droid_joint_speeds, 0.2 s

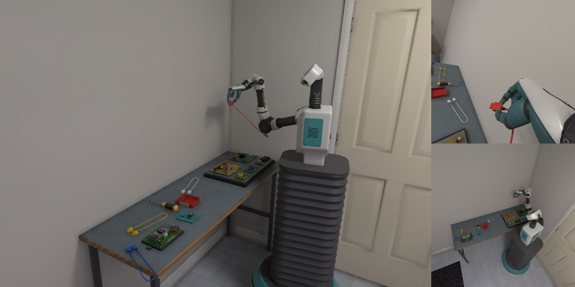R joints 63 22 112 59 -108 11, 533 -206 506, 25 33 -91, 80 46 39, 6, tips 16 32 124, 16 62 125, 6 45 62, -10 43 56, -22 42 51. Torso joints 375. Base. Camera -53 1760 888, 31 -90 -31, -94 -33 1

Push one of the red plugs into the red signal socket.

[-0.02, 0.09, 0.00, 0.09, 0.06, 0.01, 1.00, 0.000, 0.000, 0.000, -0.002, 0.001, 0.005, 0.000, 0.000, 0.000, 0.000, 0.000, 0.000, 0.000, 0.000, 0.000, 0.000, 0.002, 0.004, 0.01]
